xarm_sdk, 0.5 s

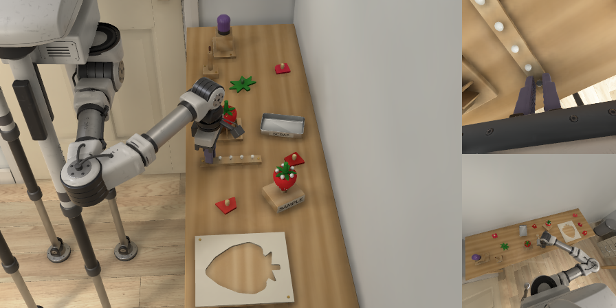R 523 -107 31, -1 1 -100, -25 -97 -1, 12. Base. Camera 603 -1155 1133, -2 69 -72, 100 2 -1
arm.set_servo_cartesian([523.0, -107.4, 31.3, -179.6, 0.5, -14.6])
arm.set_gripper_position(96)
base.move(0.0, 0.0, 0.0)

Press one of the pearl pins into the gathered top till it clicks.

arm.set_servo_cartesian([525.9, -101.8, 51.9, -179.5, 0.5, -14.6])
arm.set_gripper_position(3)
base.move(0.0, -0.1, 0.0)
